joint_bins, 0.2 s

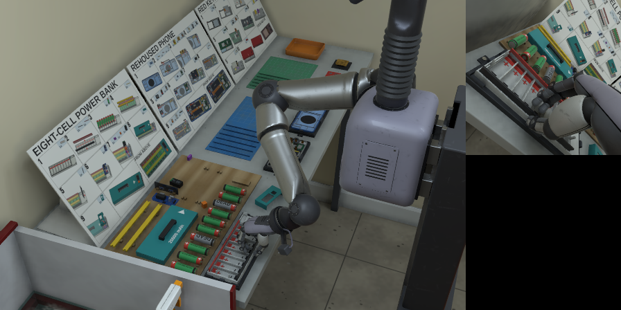R joints 81 -4 56 121 33 99 -40, 299 110 32, 12 4 -99, 99 -5 12, 14, tips 12 26 104, 20 52 105, 5 53 106, -9 34 55. Torso joints 828. Base. Camera -64 1010 1065, 33 -72 -61, -92 -40 -1

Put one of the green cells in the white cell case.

132 129 134 134 133 132 127 43 128 128 128 128 128 128 128 128 128 128 128 128 128 128 128 128
